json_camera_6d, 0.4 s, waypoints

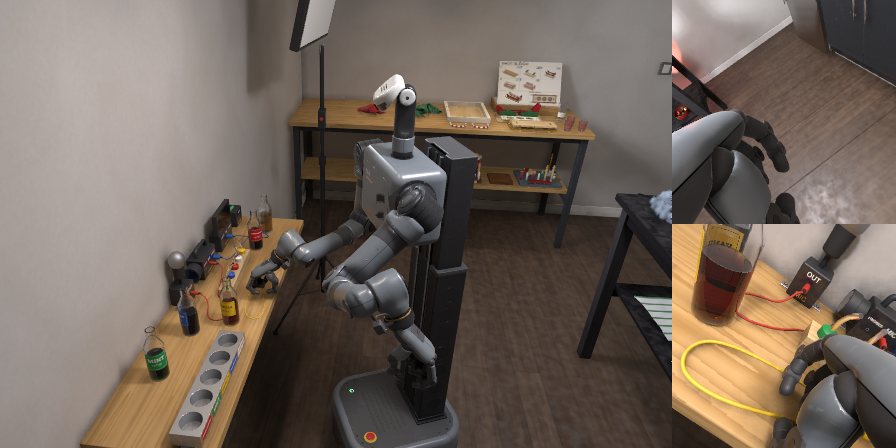R -253 244 1744, 1 92 39, -100 -3 9, 10, tips 17 28 107, 26 65 109, 6 44 75, -13 40 67. L 156 346 1094, -25 89 38, -95 -31 10, 10, tips 17 -28 108, 26 -65 109, 6 -44 75, -13 -41 67. Base. Camera 1084, 1 -87 -49
{"right": {"position": [-0.253, 0.244, 1.744], "rotation": [-0.095, 0.389, -0.916, -0.995, -0.028, 0.091], "gripper": 0.010, "thumb": [0.017, 0.028, 0.107], "index": [0.026, 0.065, 0.109], "middle": [0.006, 0.044, 0.075], "ring": [-0.013, 0.040, 0.067]}, "left": {"position": [0.156, 0.346, 1.094], "rotation": [-0.201, 0.333, -0.921, -0.947, -0.307, 0.096], "gripper": 0.010, "thumb": [0.017, -0.028, 0.108], "index": [0.026, -0.065, 0.109], "middle": [0.006, -0.044, 0.075], "ring": [-0.013, -0.041, 0.067]}, "base": [0.000, 0.000, 0.000]}

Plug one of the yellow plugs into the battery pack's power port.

{"right": {"position": [-0.254, 0.268, 1.756], "rotation": [-0.095, 0.388, -0.917, -0.995, -0.028, 0.092], "gripper": 0.011, "thumb": [0.017, 0.027, 0.107], "index": [0.025, 0.065, 0.109], "middle": [0.006, 0.044, 0.075], "ring": [-0.013, 0.040, 0.067]}, "left": {"position": [0.156, 0.346, 1.095], "rotation": [-0.201, 0.333, -0.921, -0.947, -0.307, 0.096], "gripper": 0.010, "thumb": [0.017, -0.028, 0.108], "index": [0.026, -0.065, 0.109], "middle": [0.006, -0.044, 0.074], "ring": [-0.013, -0.041, 0.067]}, "base": [0.000, 0.000, 0.000]}
